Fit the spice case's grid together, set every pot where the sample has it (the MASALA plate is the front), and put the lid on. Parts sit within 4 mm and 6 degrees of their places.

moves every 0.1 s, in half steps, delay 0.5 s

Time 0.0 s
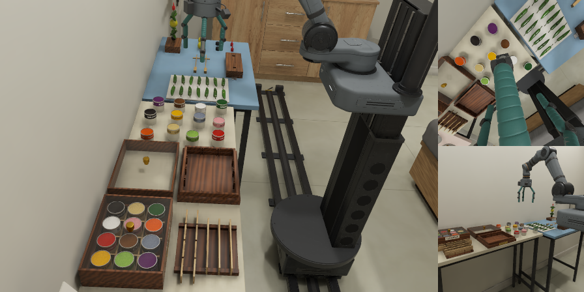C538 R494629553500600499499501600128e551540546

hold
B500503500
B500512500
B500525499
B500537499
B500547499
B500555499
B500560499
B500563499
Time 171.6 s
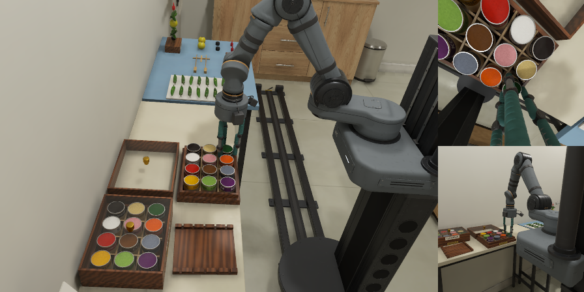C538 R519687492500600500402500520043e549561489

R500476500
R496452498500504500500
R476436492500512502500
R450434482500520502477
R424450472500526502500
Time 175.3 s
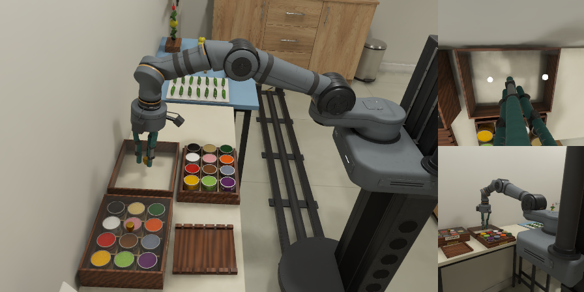C538 R456685471491600500433494574021e520598473

hold
hold
R500482498
R500460500
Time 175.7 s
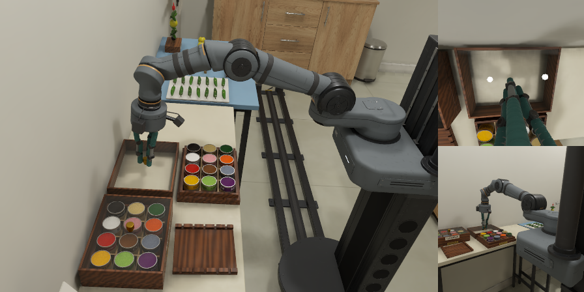C538 R456685471491600500433494574019e520598473

R502434500
R508420502
R532428500
R558444502500500498500
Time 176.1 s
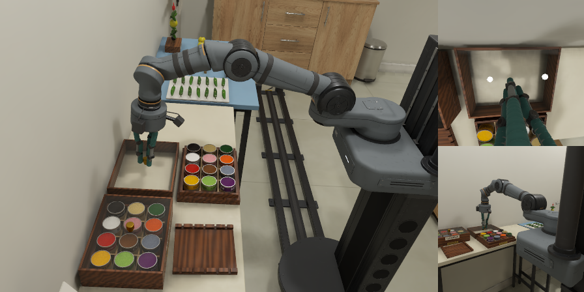C538 R456685471492600500433495574019e520598473

R580464502
R588482503
R592494503500500496500
R594498503500500494500
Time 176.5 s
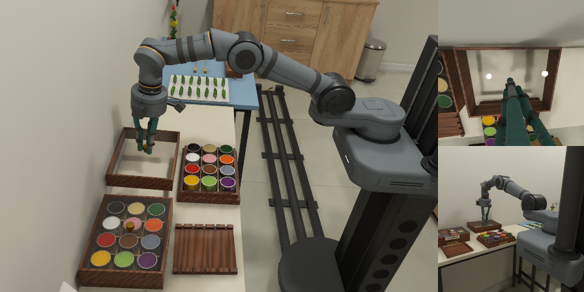C538 R457671471491600500433494574019e522593473

R594500501500500494500
R592502501
R590504501500500494500
R586508503
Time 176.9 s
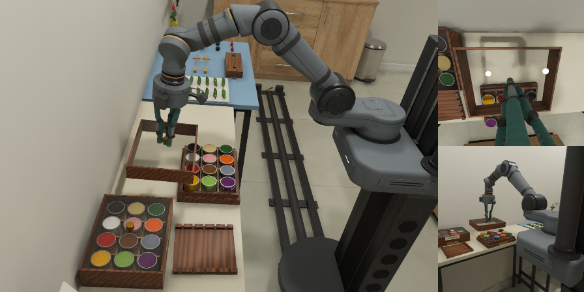C538 R474665471490600500433494574019e535573474

R566514502
R542518500
R520514500
R504508500
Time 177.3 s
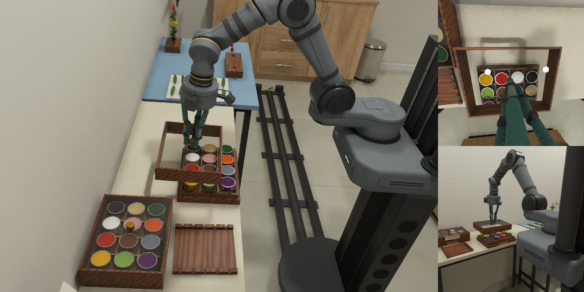C538 R493665472492600500433495574019e549561475

R500502500
R500502500
hold
hold
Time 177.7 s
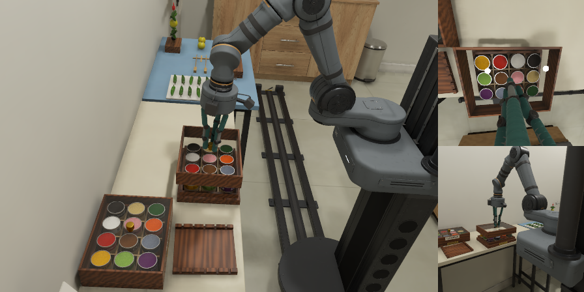C538 R506668472494600500433496574019e557557475

hold
hold
hold
hold
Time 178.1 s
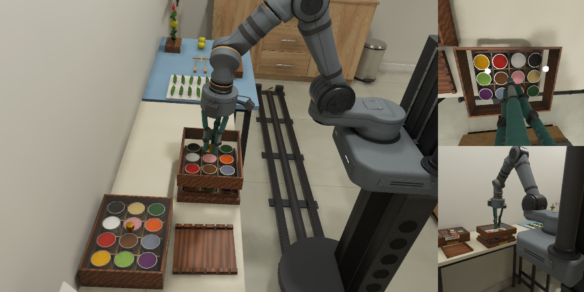C538 R506669472494600500433497574019e556557475

hold
R500500500
R500504500
R500508500
R500510500
R500510498500498500500
R500510498
R500508500
R500508500502500500500
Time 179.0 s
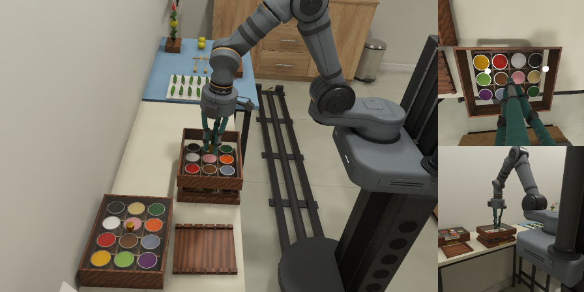C538 R506670472494600500433496574019e555557475

R500510500
R500510498
R500508500
R500508502
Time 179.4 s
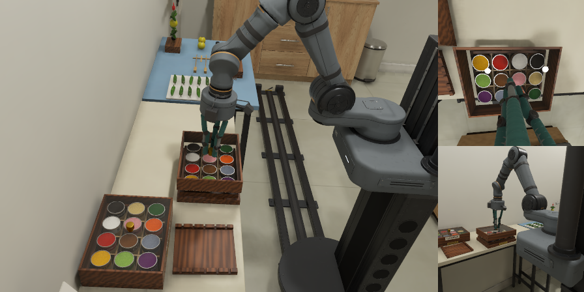C538 R506673472494600500432496573019e554558475

R500510502
R500510500
R500510500
R502508498
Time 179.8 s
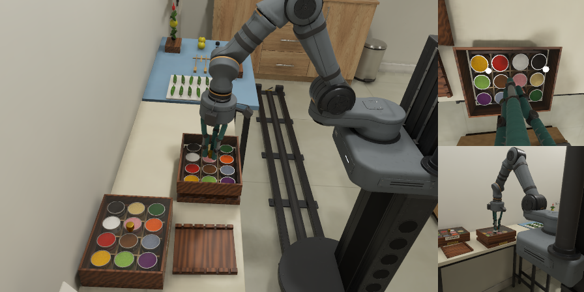C538 R506675471494600501432496573019e552559474

R502508500
R500508500
R500506500
hold
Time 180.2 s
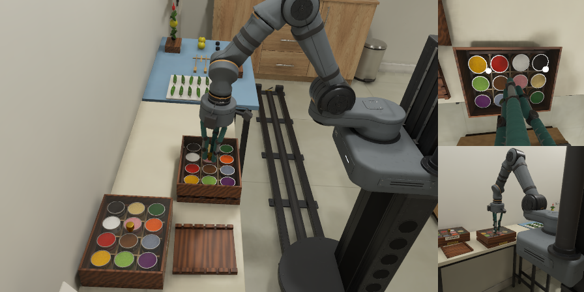C538 R506678472494600501432496573019e551560474

hold
R500498500
hold
hold
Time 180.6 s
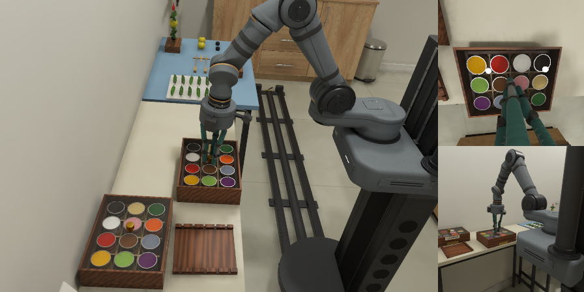C538 R506680472494600501432496573019e549561474

hold
R500500500500500500512
hold
hold
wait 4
